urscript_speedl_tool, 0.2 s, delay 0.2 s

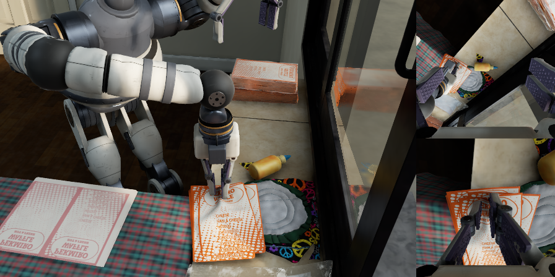R 25 589 610, 5 100 0, 100 -5 1, 12. L 74 329 784, 0 100 0, 80 0 60, 120. Camera 615, 0 61 80, 100 -1 0

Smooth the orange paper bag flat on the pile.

speedl(in_tool([0.000, -0.005, 0.012, -0.05, -0.03, 0.00]), a=5) # right
rq_move(213) # right
speedl(in_tool([0.000, 0.000, 0.000, 0.00, 0.00, 0.00]), a=5) # left
rq_move(0) # left
